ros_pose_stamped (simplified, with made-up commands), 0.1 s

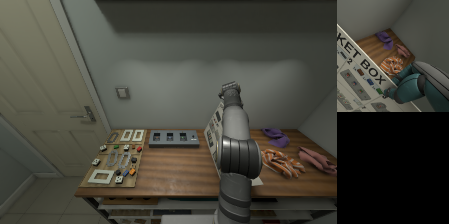R 498 -201 281, 0 10 -99, -1 -99 -10, 0, tips 14 34 104, 17 43 106, 5 44 105. Base. Camera 28 158 677, 82 0 -57, 0 -100 0
pose: {position: {x: 0.4978, y: -0.2013, z: 0.2807}, orientation: {x: -0.999, y: 0.004, z: -0.001, w: 0.051}}
gripper: {position: 0.0000}
thumb: {thumb_x: 0.0136, thumb_y: 0.0338, thumb_z: 0.1040}
index: {index_x: 0.0174, index_y: 0.0429, index_z: 0.1055}
middle: {middle_x: 0.0051, middle_y: 0.0436, middle_z: 0.1047}
base: {forward: 0.0000, left: 0.0000, turn_left: 0.000}

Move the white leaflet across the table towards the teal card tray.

pose: {position: {x: 0.4976, y: -0.2180, z: 0.2746}, orientation: {x: -0.997, y: 0.004, z: -0.001, w: 0.081}}
gripper: {position: 0.0004}
thumb: {thumb_x: 0.0199, thumb_y: 0.0647, thumb_z: 0.0860}
index: {index_x: 0.0158, index_y: 0.0218, index_z: 0.0940}
middle: {middle_x: 0.0044, middle_y: 0.0350, middle_z: 0.0999}
